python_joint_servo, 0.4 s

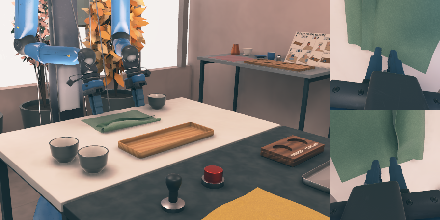R joints -25 -16 107 -9 -73 -63, 383 -109 895, 34 0 -94, 94 0 34, 20. L joints -27 -16 107 -9 -74 -63, 382 101 894, 34 0 -94, -94 0 -34, 16. Torso joints 830. Base. Camera 1643 -837 1316, -73 63 -27, 65 76 2
right.servo_j([-0.440, -0.287, 1.875, -0.156, -1.276, -1.103])
right.gripper.move(0.020)
left.servo_j([-0.463, -0.278, 1.868, -0.153, -1.284, -1.092])
left.gripper.move(0.016)
torso.move(0.830)
base.move(0.000, 0.000, 0.000)

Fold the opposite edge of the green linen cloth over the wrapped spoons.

right.servo_j([-0.435, -0.280, 1.873, -0.030, -1.533, -1.130])
right.gripper.move(0.022)
left.servo_j([-0.465, -0.277, 1.871, -0.028, -1.537, -1.112])
left.gripper.move(0.024)
